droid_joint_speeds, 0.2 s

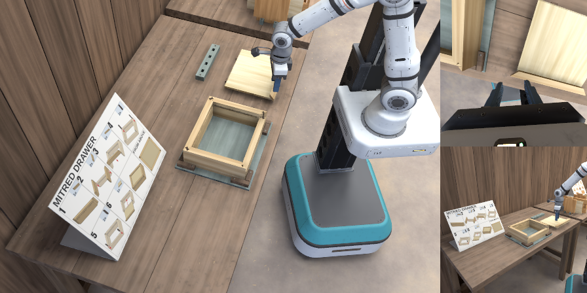R joints 112 15 123 1 42 -19, -92 -385 113, 1 0 -100, -100 7 -1, 45. Torso joints 440. Base. Camera 1033 -730 1303, -58 8 -81, 9 100 3

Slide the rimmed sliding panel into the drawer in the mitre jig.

[0.35, 0.07, 0.00, 0.02, -0.05, -1.50, 0.59, 0.000, 0.000, 0.000, 0.00]
